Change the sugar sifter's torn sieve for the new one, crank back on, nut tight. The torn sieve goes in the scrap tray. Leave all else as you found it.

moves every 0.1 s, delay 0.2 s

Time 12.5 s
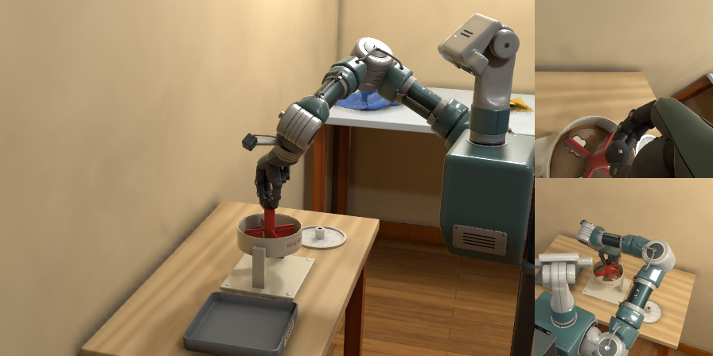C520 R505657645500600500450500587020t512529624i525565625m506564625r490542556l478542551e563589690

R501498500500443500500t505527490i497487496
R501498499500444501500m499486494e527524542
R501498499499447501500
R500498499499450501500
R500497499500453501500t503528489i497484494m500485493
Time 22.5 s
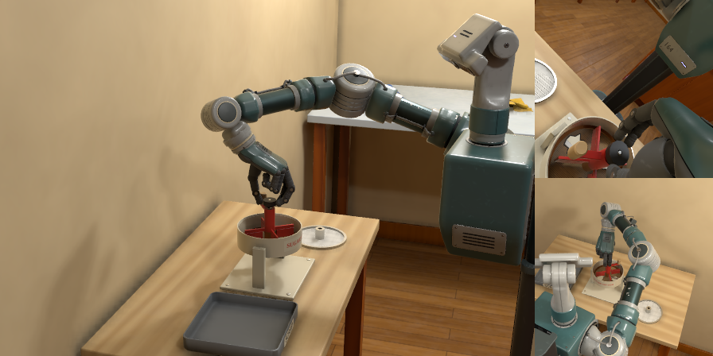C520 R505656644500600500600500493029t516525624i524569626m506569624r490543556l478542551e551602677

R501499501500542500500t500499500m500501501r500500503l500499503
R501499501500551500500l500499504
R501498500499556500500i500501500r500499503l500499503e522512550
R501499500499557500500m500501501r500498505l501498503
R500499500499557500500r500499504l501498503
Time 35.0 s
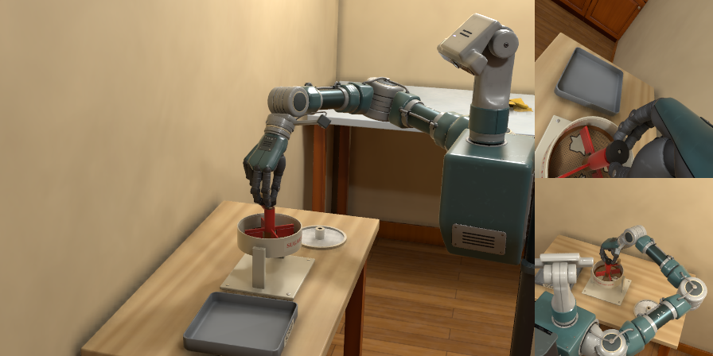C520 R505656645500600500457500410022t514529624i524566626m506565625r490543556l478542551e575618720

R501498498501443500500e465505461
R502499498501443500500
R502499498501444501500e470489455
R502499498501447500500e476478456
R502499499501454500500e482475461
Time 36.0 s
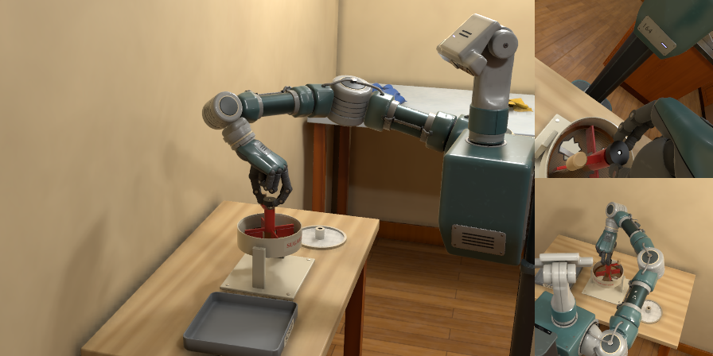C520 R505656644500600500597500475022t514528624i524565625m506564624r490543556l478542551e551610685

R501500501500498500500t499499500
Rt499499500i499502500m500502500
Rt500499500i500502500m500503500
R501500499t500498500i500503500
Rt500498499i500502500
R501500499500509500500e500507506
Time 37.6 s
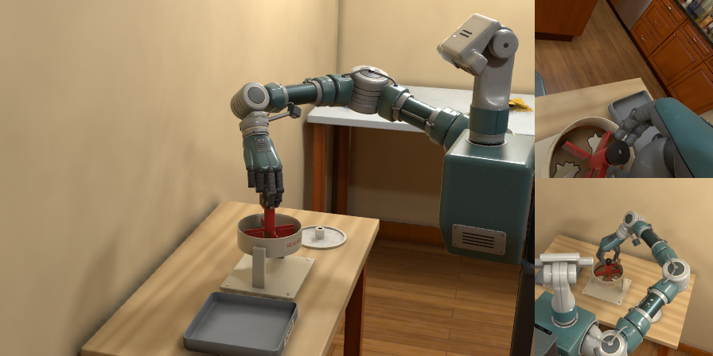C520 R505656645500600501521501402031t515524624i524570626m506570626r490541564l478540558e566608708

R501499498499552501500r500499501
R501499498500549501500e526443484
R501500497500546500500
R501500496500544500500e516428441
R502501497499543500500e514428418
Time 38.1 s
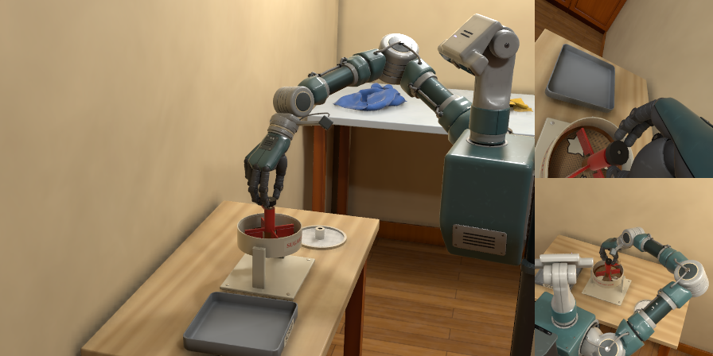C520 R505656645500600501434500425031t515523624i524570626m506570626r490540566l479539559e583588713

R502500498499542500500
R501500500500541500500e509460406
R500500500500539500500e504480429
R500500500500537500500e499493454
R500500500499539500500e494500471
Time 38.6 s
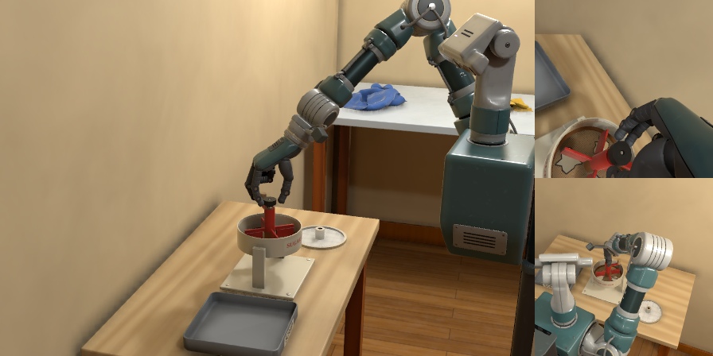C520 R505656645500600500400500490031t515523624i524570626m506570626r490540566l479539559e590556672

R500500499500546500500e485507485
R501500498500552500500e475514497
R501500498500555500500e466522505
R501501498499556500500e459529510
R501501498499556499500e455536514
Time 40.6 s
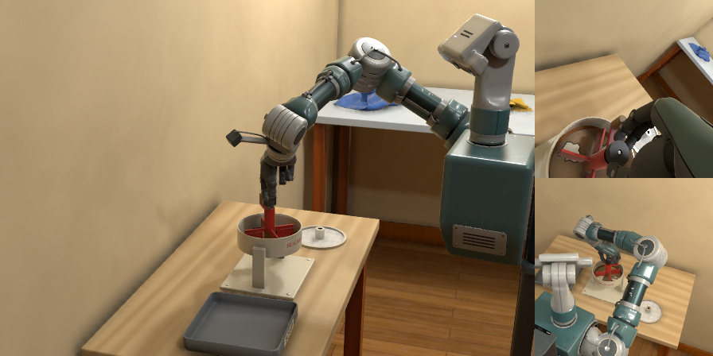C520 R505656645500600500479500598023t516528624i524566626m506565625r490540561l479540555e560588683

R501499499500446501500t499510497r500501497
R501499499501446500500t499511497i499493498m500496498l500501498e526515545
R500498499501445500500t499513497i499492498m500495498
R500498499500446500500r499501499e524523538
R500498499500449501500l500501499
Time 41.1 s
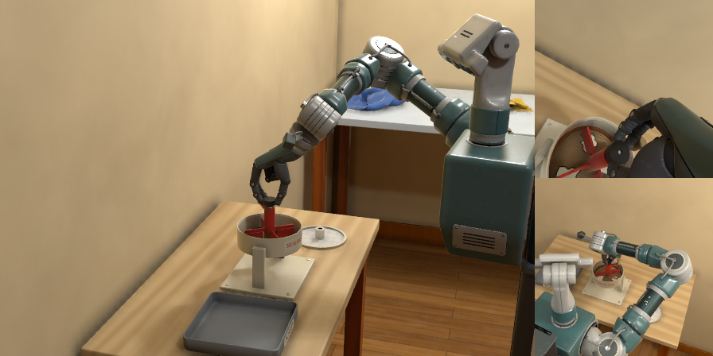C520 R505656645500600500408500539022t516528624i524567625m506565625r490541557l479540552e572592705

R500498499500452501500m500494498r499502499
R500498499500454500500
R500498499500455500500e498536512
R500498499500453500500e488551506
R500498499500450500500
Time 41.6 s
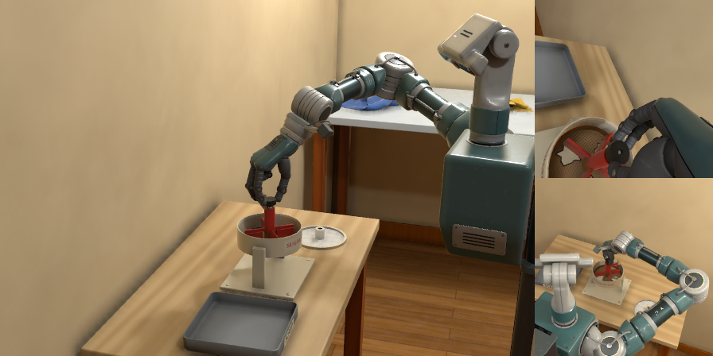C520 R505656645500600501412501452022t515529624i524567625m506565625r490543556l478542551e580605720

R500499499500448500500
R500499498501446501500t500511497
R500499498501445501500
R501499498501445500500e466506464
R501499498501445500500e468495460
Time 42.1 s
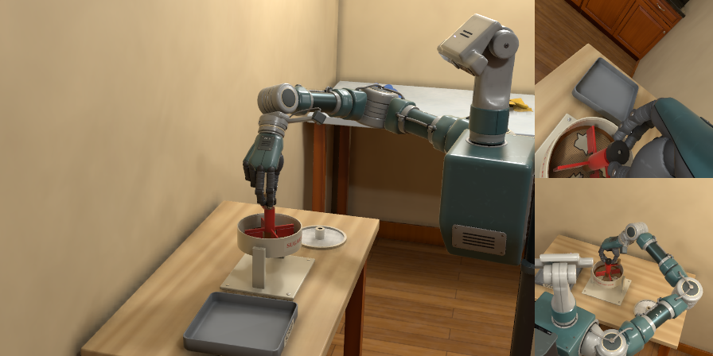C520 R505656645500600501480501402022t515529624i524566625m506565625r490543556l478542550e570624717

R501499498501445500500
R502499498501448500500t499510497i499493498m501495498e473485456
R502499498501453500500e481477461
R502498498501457501500t499512496e486469464
R501498498501462500500t500514496e493460464
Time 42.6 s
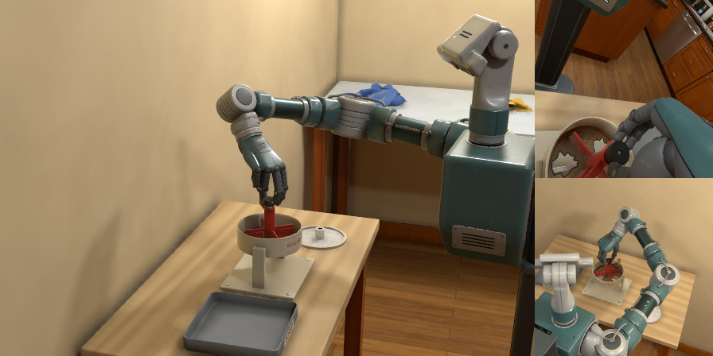C520 R505656645500600500569500427022t515528624i524566625m506564625r490543556l478542550e555623697

R501497499501468500500e497455465
R501497500501479500500e500467474
hold
Rt502512497i499495499m499496499
Rt501509498i499496499m500497499
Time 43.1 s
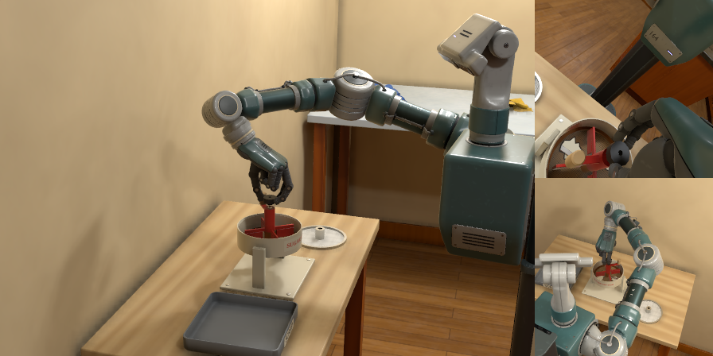C520 R505655645500600500598500480022t514527624i524565625m507565625r490543556l478542550e552604681

Rm500497499
Rt501509498
hold
R501500498
hold
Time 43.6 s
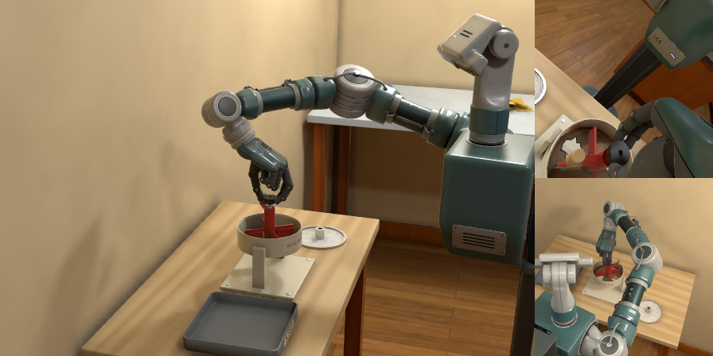C520 R505655645500600500598500481023t514528624i524566625m506565625r490543556l478542550e552603680

hold
hold
R501492499e502492495
R501484500500501501500e502484492
R499479505500510501500
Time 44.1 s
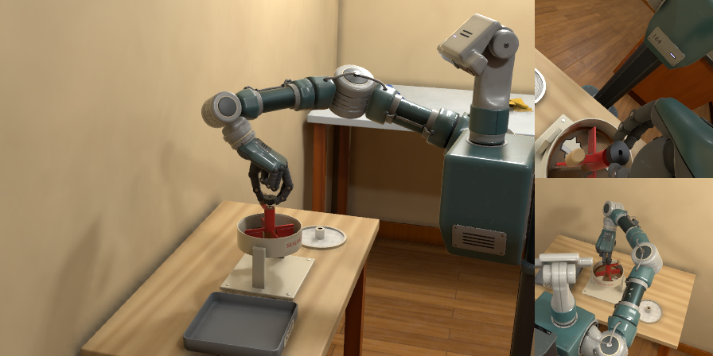C520 R505655645500600500598500481023t514527624i524566625m506565625r490543556l478542550e552604680

R496481514500521500500
R492488526500535500500t502509498
R489496534500545500500e512514541
R488503539499552500500t502510498i499495499e517522552
R488509539499553500500t502511497i499494498m500496498e523522553
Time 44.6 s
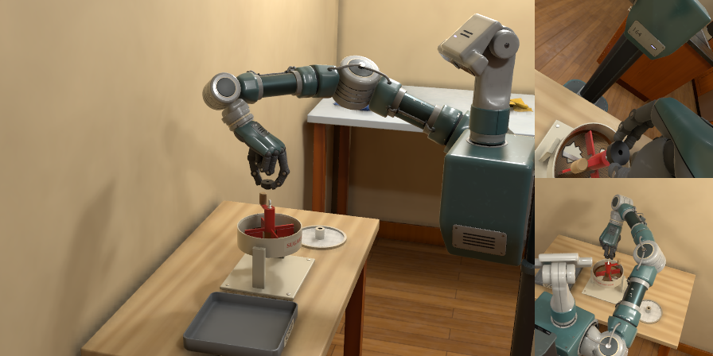C520 R503647650500600501589501455023t515528624i524566625m506565625r490543556l478542550e555599684

R489514538500553500500t501513496i499493498m500495498e528521551
R488519536500553500500t501513496i499492498e532517546
R488526536499552501500e534513542
R488532535499550501500e533508535
R489539532500546500500
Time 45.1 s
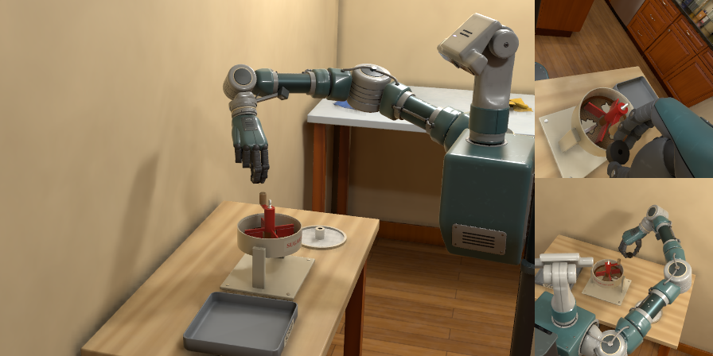C520 R496653670500600501518501402022t516528624i524566625m506565625r490543556l478542550e567609710

R490543527500540500500
R492548521500532501500
R494550517501525501500e510514510
R497552511501517500500e503515505
R498550506500511500500e499517502
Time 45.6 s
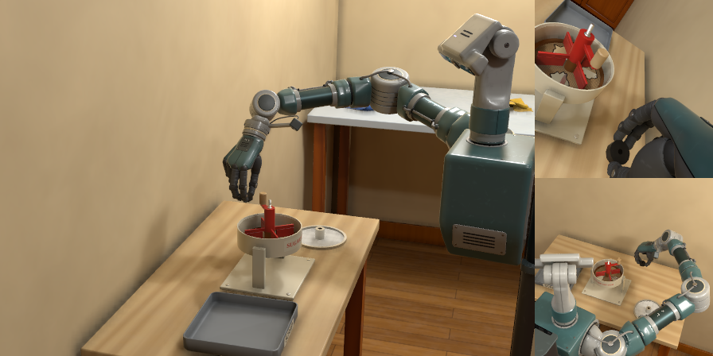C520 R491672686500600500445500417022t516528624i524566625m506565625r490543556l478542550e581614723

R499543502500506500500
R500532501t500508498i499495499m500497499
R500520499501500501500
R501513499t500506499i499496499m500498500
R501506498t500502500i500498500m500499500
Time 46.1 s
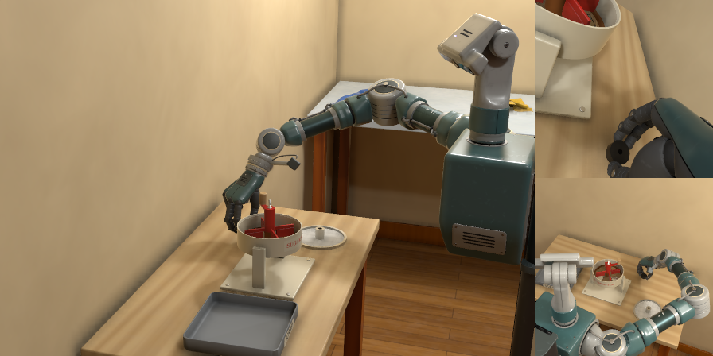C520 R489696690501600500430500429022t516528624i524566625m506565625r490543556l478542550e581622725

Rt500499500i500501500m500500499
Rm500501500
R500499499t500499500i500502500m500502500
Rt500498500i500503500m500503500
Rt500495500i500505500m500506500r500499501l500499501
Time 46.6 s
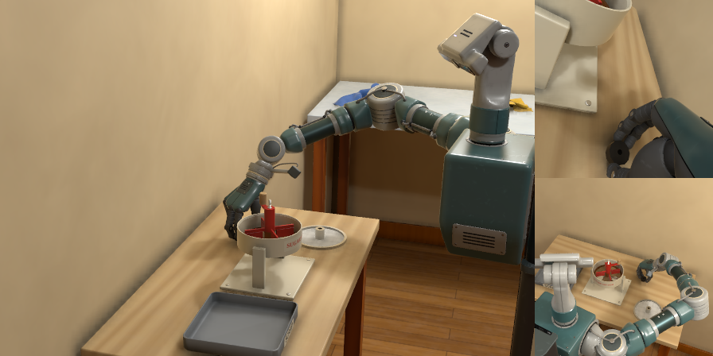C520 R490699690500600500430500428025t516526624i524568626m506566625r490543556l478542550e580624725

Rt500495500r500499502l501497503
Rm500504500r500498506l500499504
Ri499501500r500499504l500499503
Rl500500506
Rr500498503
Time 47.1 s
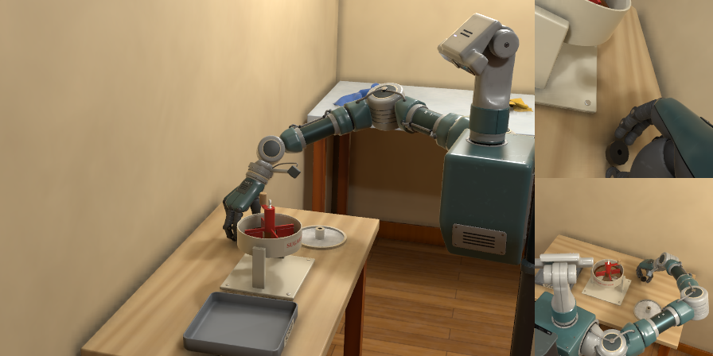C520 R489699690500600500430500428036t515522624i524573626m506573625r490541558l478539553e580624725

Rr500498503l501500504
Rt500499500r500499503
hold
R501492498t500500501i500499499m500499500r500501502
R501479498t500505499i500496499m500498499
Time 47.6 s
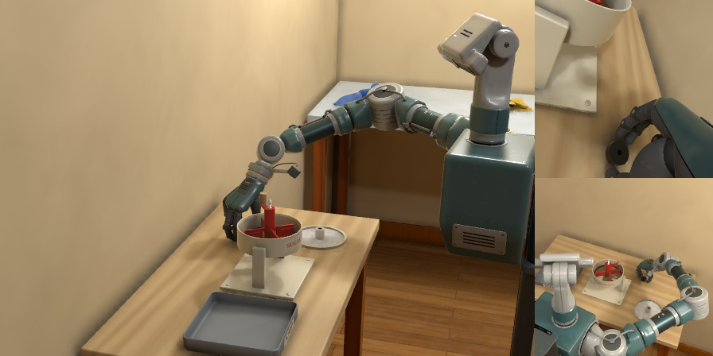C520 R489699690500600500430500428037t515521624i523573626m506573625r490539564l478539559e580624725

R501464497t500501500i500497500m500498500e503482500
R502453495t500503500i500500501m500499500e504475499
R504446490t500509498i500497499m500496499r500501499l500500499e506470498
R506445484t499500500i500499500m500500501r500500501l500500501e506471497
R508447478t500507499i500494499m500496499r500500499l500500499e506472496
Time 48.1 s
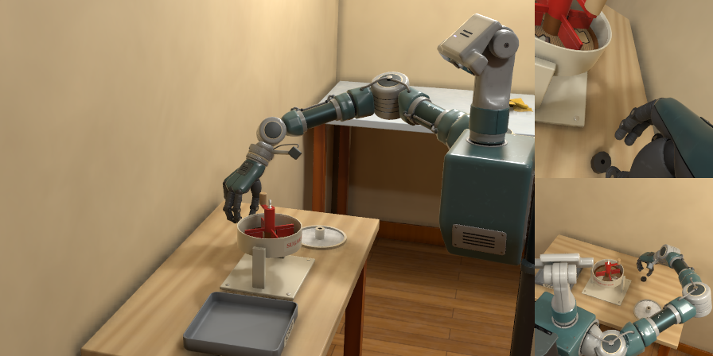C520 R490684689500600500430500428033t515523624i523571626m506571625r490540566l479539559e582617725

R510451472t500496502i500501501m500500501r500500501l501500501e505473494
R512454466t500504500i500499500m500498500r500500499l501500500e505473493
R514459461t500496501i500503501m500501501r500500501e504473491
R515464457i500501500e502474489
R516470453e501475487
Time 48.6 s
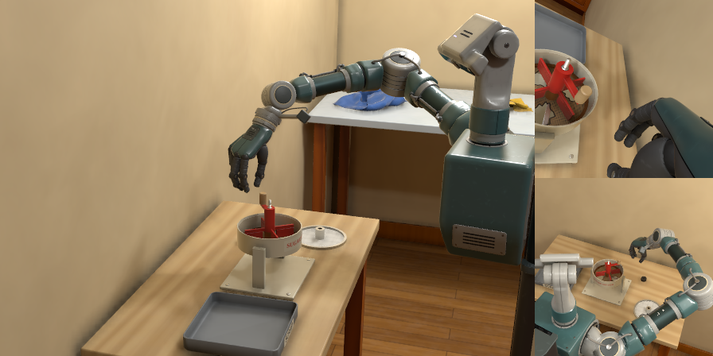C520 R494658676500600501430500429026t515528624i523568625m506569625r490540565l479539559e586602722

R517477450e499476485
R518485448e497477483
R516497453e495482484
R512512465e493491489
R507525480e492500494
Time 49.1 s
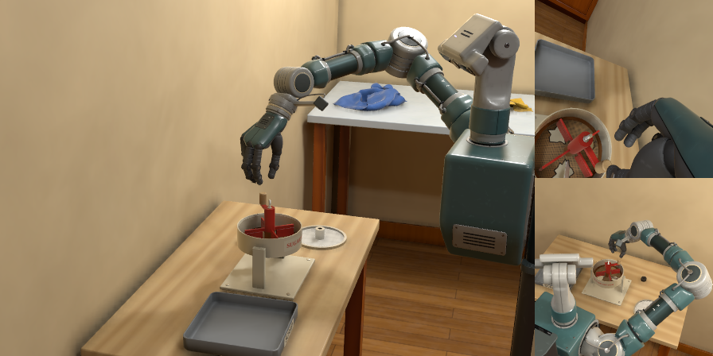C520 R503646652500600501430500429029t515525624i523569625m506569625r490540566l479539559e586588715

R503532492e491507499
R501530497e492509501
R501523499e494508501
R500514499t500506500i500495500m500495500e496506501
R500505499500499500500e498504501
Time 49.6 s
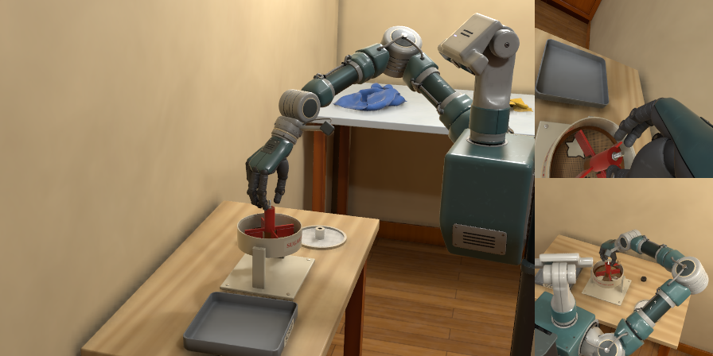C520 R505659645500600501430500429029t515525624i523569625m506569625r490540566l479539559e583587712

R501501499i500495500m500495500
R501500499i500499500m500499500
Rt500507498i500498499m500497499r500500499l500500499
Rt501515495i499494498m500494497r500500497l500500497
Rt502520493i499491497m499491496
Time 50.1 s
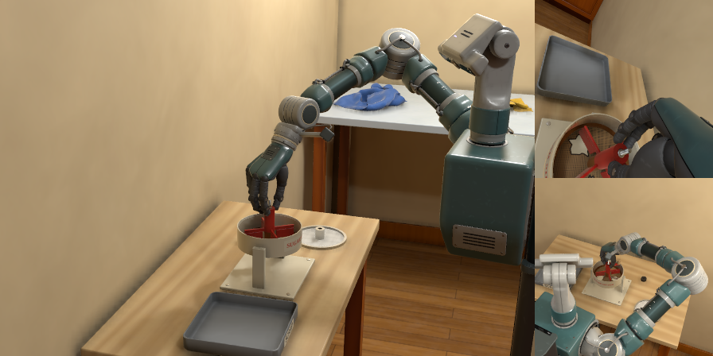C520 R505661645500600500431500428020t515529625i524564625m506564626r490540566l479539559e582588712

R500493498r500500497
R500482498t501519493i499491497m500491496r500500497l501501498
R500471498l501501498
R500464498r500500497l501501498
R501462498t501518494r500500497l500500498e508490498
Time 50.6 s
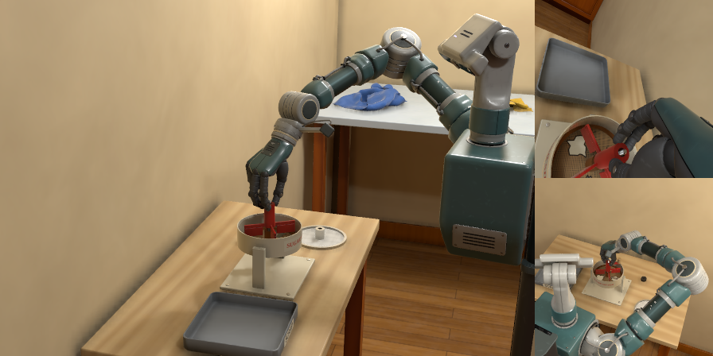C520 R505657645500600500431500428015t516532624i524562625m506563625r490540562l479540556e582587712

R501462498e508489497
R501462499r500501497l500500498e507490497
R501464502e506492499
R500473514500502500500e508497504
R498487530500504500500r500501499l500501499e512505512
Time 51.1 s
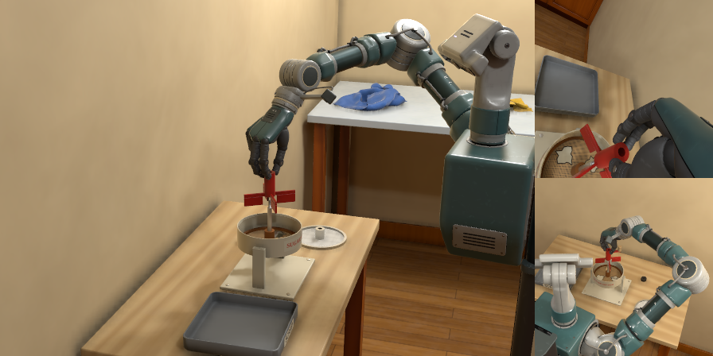C520 R505640645500600500430500428015t516532624i524562625m507563625r490540558l479540553e586582711

R497502544500505500500e514513518
R496513550500505500500e513517521
R496520550500505500500r499501499l500501499e512519521
R497524549500505500500e511520519
R497525548501505500500e511520517
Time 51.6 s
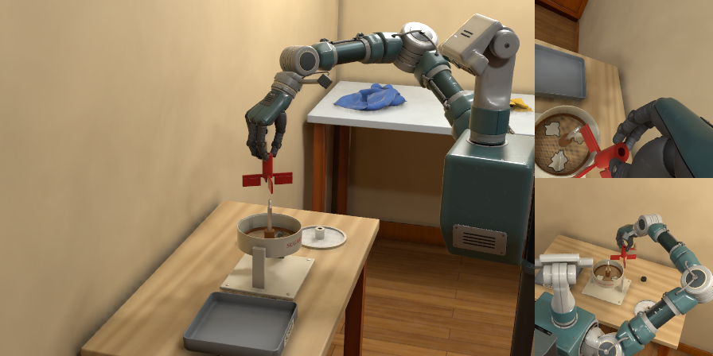C520 R504637664500600500426500433015t516532624i524562625m507563625r490541557l478541552e593585717

R497526548501505500500e509521516
R497527547501505500500e508520514
R497529546500505500500e507521513
R497530545500505500500e505522512
R496530545500505500500e504521510
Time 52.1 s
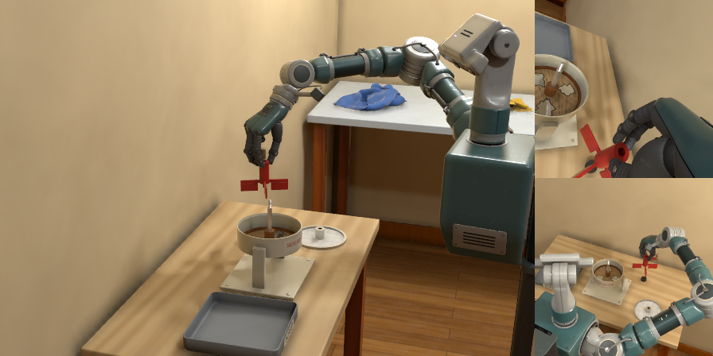C520 R502651689500600500420500440015t516532624i524562625m507563625r490542556l478542551e598595726

R497531544501505500500
R497532543501505500500
R497534542501505501500
R497536540500504501500
R498535530500503500500e497520503
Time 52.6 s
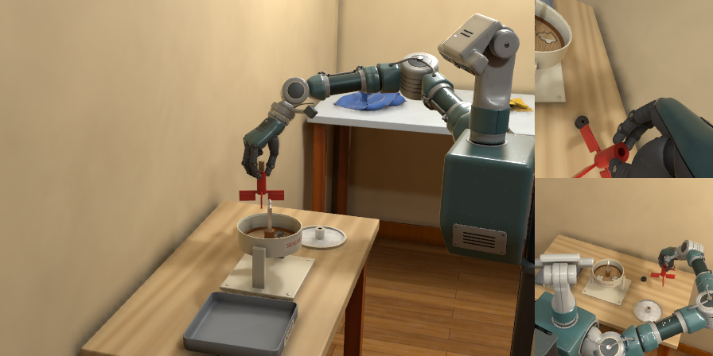C520 R500667713500600500415500447015t516532624i524562625m507563625r490542556l478542551e600606731

R499531516501502500500
R500524505
R501517500
R501509499t500509498i499496499m500495499
Rt499500500i500499500m500499500
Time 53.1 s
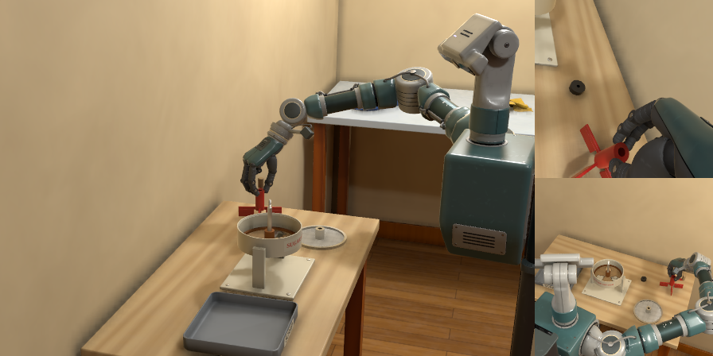C520 R499683724500600501413500450015t516532624i524562625m507563625r490542556l478542551e598615733

Rt500499500i500501500m500501500
Rt500499500i500502500m500502500
Rt500499500i500503500m500502500
Rt500498500i500503500m500503500
Rt500494500i500505500m500505500r500500503l501498502
Rr500499503l500499502
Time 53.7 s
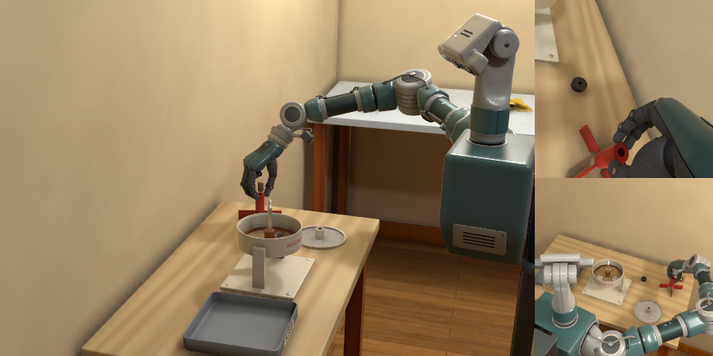C520 R499685724500600501413500450021t515530624i524565625m507566625r490542556l478542551e598617733

Rr500498507l500499504
Rt500498500l500499503
R500489499l501497504
R500475498t500500501m500499500r500500504l501498505
R501464494t500501500r500500502l500500503e503485498
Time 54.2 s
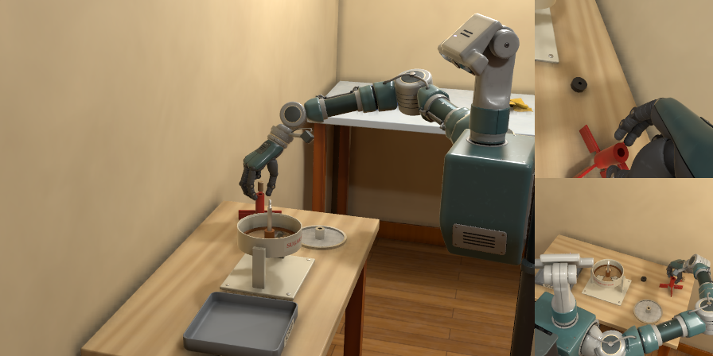C520 R499685724500600501413500450031t515524624i524569625m507570625r490540563l478540555e598617733

R503462487t500501500r500500502l501500502e503481497
R503465473l500500501e503480496
R503468458e502479495
R504473448500499500500e501477493
R505475445e499477492
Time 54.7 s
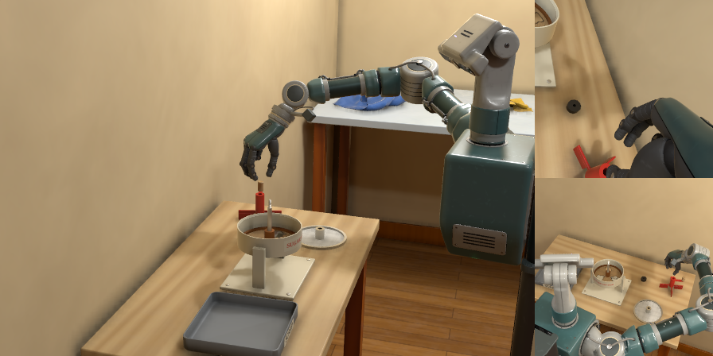C520 R500668717500600501413500451030t515525624i524569625m507569625r490540566l479539559e600609732

R505478445e496478490
R504479445e494477488
R504481444e492476485
R505482443e490476483
R505484442e489477481
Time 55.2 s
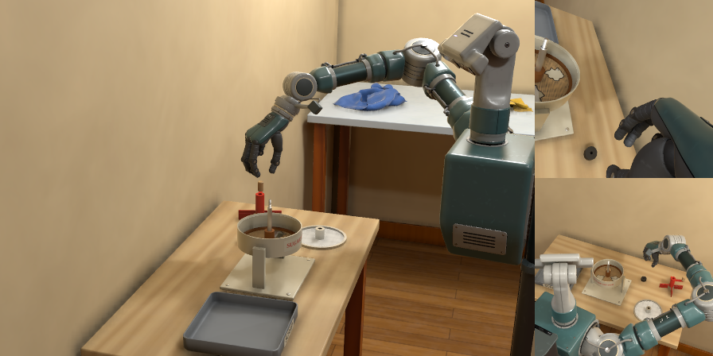C520 R502656689500600501413500450030t515525624i524569625m507569625r490540566l478539559e600596727

R505485442499500500500e487476479
R505487443e486476476
R505489443e485476473
R505496446e484479472
R504503452e484483473
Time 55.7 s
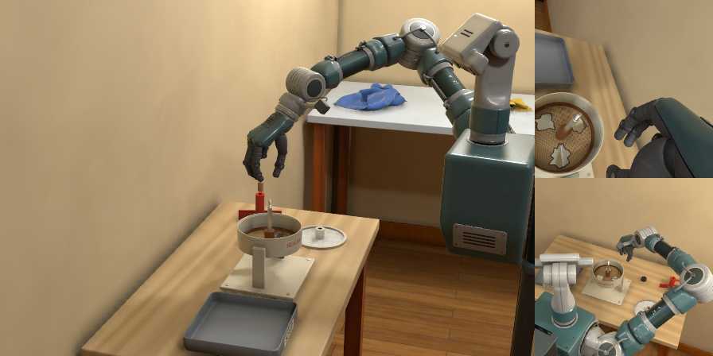C520 R503649664500600500413500450030t515525624i524569625m507569625r490540566l478539559e594583716

R503516469e486492481
R502529486e487500489
R501537498
R500540500e484514501
R500539499e482521506
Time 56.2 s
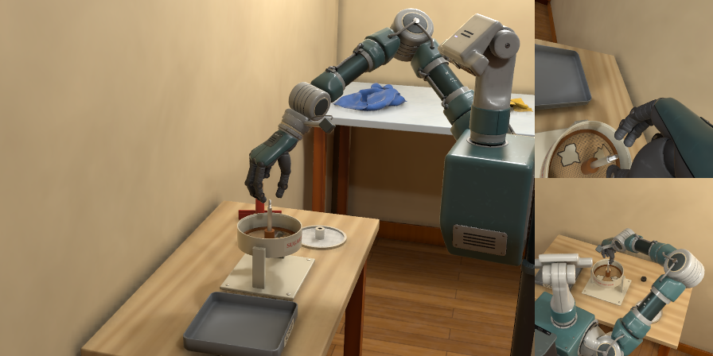C520 R505655644500600500413500450030t515525624i524570625m507569625r490540566l478539559e587575704

R500537498e483526510
R501529499500500500500e487525511
R501521499t500502500m500499500e491523511
R500511499t500505500i500497501m500495500e495515507
hold
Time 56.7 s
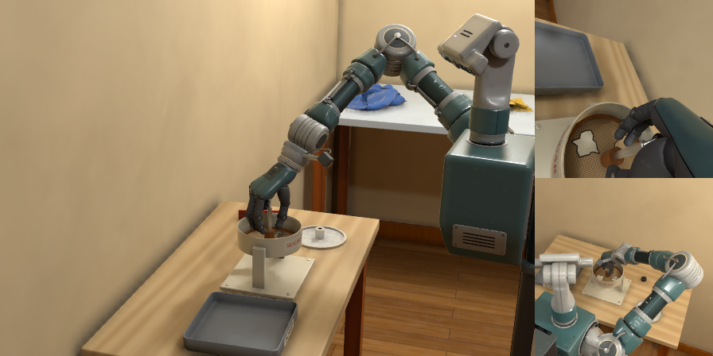C520 R505673645500600500413500450030t515525624i524570625m507569625r490540566l478539559e579585707

Rt500505500i500496500m500495500
Rt500504500i499494500m500496500
Rt500504499i499497499m500498499
Rt501511497i499495499m499495498r500501498l501501498
R501499499t501519493i499493497m499492496r500500497
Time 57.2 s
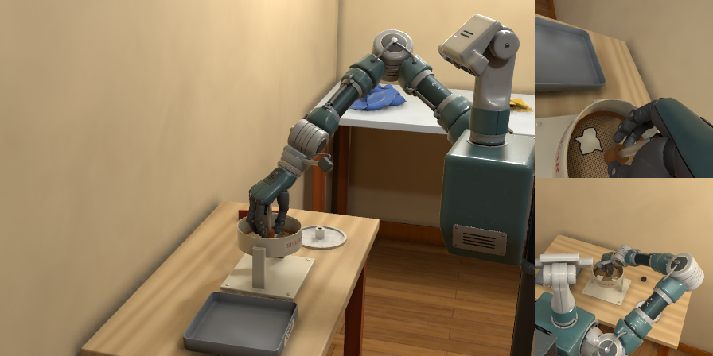C520 R505675645500600500413500450019t515530625i524564626m507563625r490540566l478539559e578588709

R501490499500499500500t501519493i499493497m499492496l501501497
R500479498t501520493i499491497m500490496r500500497
R500470498t501518494r500500497l501500498
R500465498t501519494i499492498l500500498
R500462499r500500497l500500498e511490502
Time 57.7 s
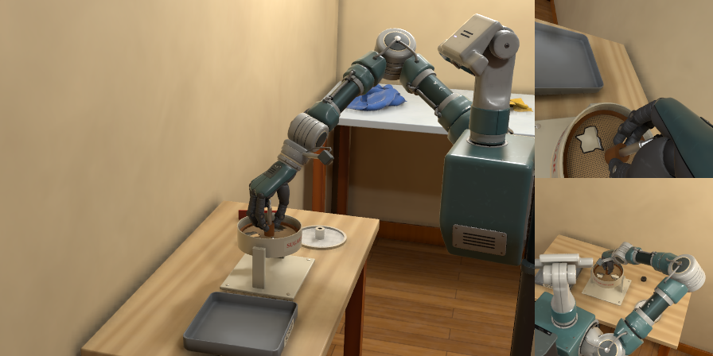C520 R505670645500600500414500450014t516532624i523561624m506563624r490540562l479540556e579588710

R501462498l500500498
R501463498
R501465497t500517494i499494498m499491497r500501498l500501498
R498473487t500515495r500501498
R495483473m499492497l500501498e489488480
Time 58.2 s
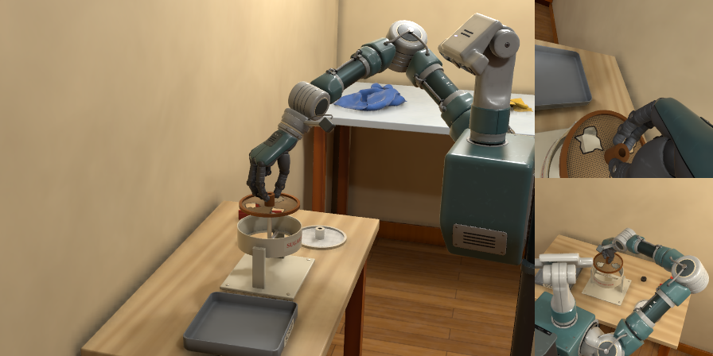C520 R505652645500600500414500449014t516532624i524561625m507563625r490540559l479540553e585583711

R492496458t501514496r500501499
R489505450t501513496i499495499r500501499l500501499
R489513447
R489517448t501513496r500501499e472496457
R490521449t501512496m500493497r500501499e473498455
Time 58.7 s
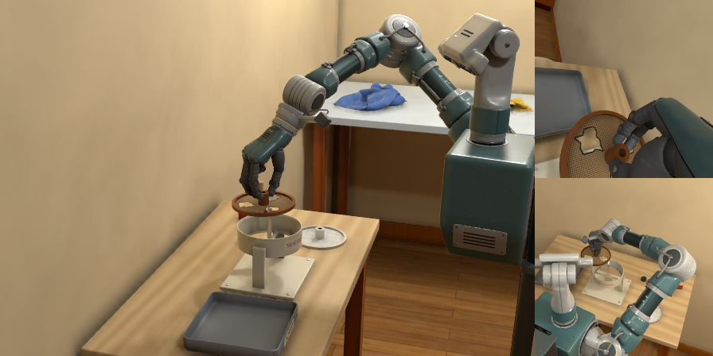C520 R501647627500600500414500449015t515532624i523562625m506563625r490541557l478541551e579578700

R491523450t500511496i499496498e474502454
R491526452t500510497r499501499e473510459
R490528453t500511497e469524467
R490531456500500500500t501515495i499494498m500492496r500501500e467537476
R491535460t501519494i499492498m500490496e467546481
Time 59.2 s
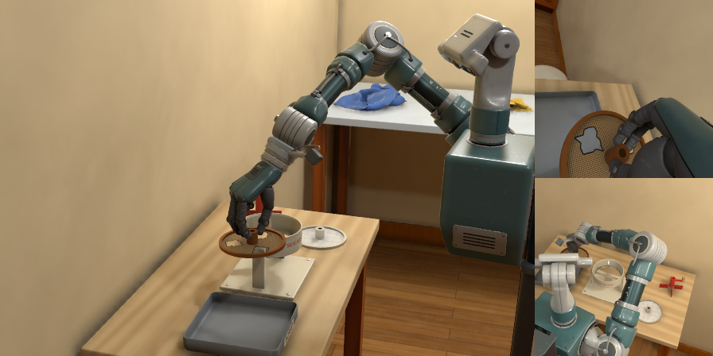C520 R496659602500600500414500449015t515532624i523562624m506563625r490543556l478542551e565579678

R493540466e470552485
R495544472e474556489
R497540483e481551495
R499532492t501516494m500491496e488541501
R500518499t501515495i499494498e494525503
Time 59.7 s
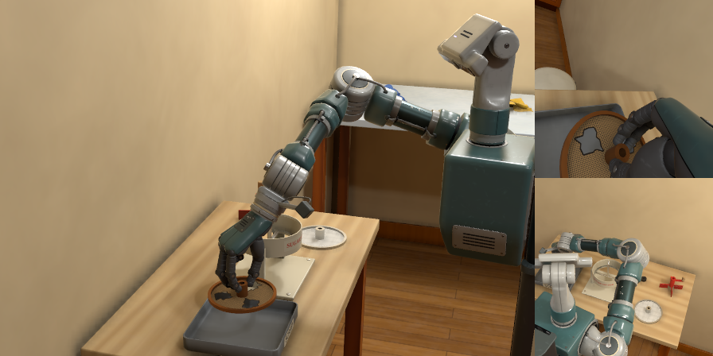C520 R492679584501600501414501449014t515533624i523561625m506563625r490543556l478542551e549602668

R502507500t501514496m500492497
Rt501513496
hold
Ri499495498
hold
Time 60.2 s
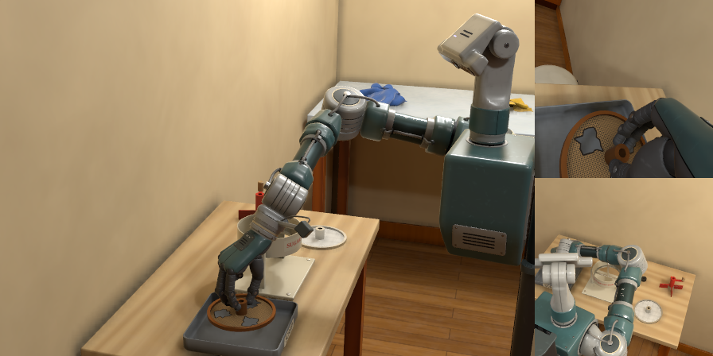C520 R492686583500600501414500449015t515532624i523561625m506563625r490543556l478542551e546613668

R500500501
hold
R501500501t501515496
hold
hold
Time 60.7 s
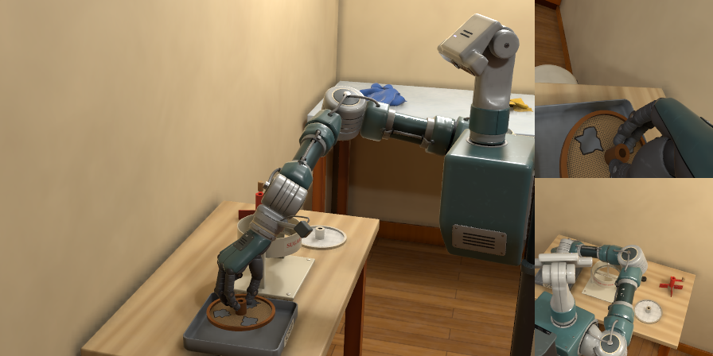C520 R491686583500600501414500449015t515532624i523561624m506563625r490543556l478542551e546613668

hold
R501507500t500513496e498512502
R501515500t500512496m500493497e497524505
R501520500t500511496i500495499e496531504
R500518500i500496499e497530503
